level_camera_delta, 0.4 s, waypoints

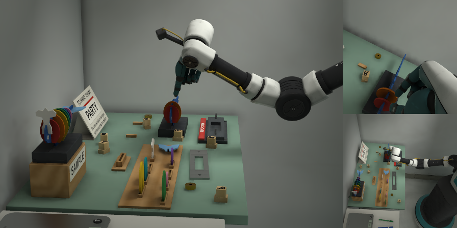R 17 379 1662, -26 96 7, 8 -5 100, 4, tips 15 33 125, 16 60 126, 6 44 74, -10 41 66, -21 39 59. Base. Camera 1326, 0 26 96, 100 0 0

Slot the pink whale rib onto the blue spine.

R491502376500446498501t501499500i500500500m500500500r500500499l500500500 B500500500
